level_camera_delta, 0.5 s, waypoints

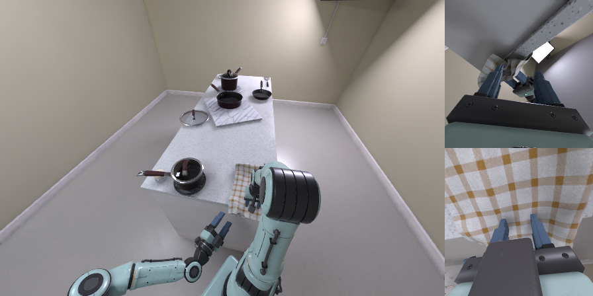R 149 707 333, 0 100 0, 98 0 -20, 45. L 13 724 268, 58 0 81, -47 -82 34, 59. Camera 1623, 0 69 72, 100 0 0

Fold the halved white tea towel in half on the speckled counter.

R500502499499500500500 L515512518502496482500
